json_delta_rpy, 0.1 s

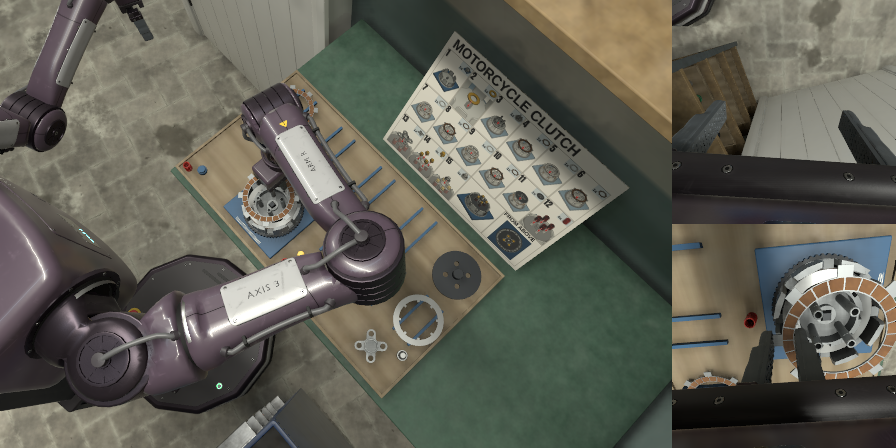R 443 -131 108, 0 0 -100, -98 18 0, 20. L 545 370 126, 0 1 -100, 50 87 0, 110. Base. Camera 221 -412 1056, 21 15 -97, 60 -80 1

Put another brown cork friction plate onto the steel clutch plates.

{"right": {"position": {"x": 0.8, "y": -0.2, "z": -7.3}, "rotation": {"roll": 0.0, "pitch": 0.0, "yaw": 0.2}, "grip": 0.00}}
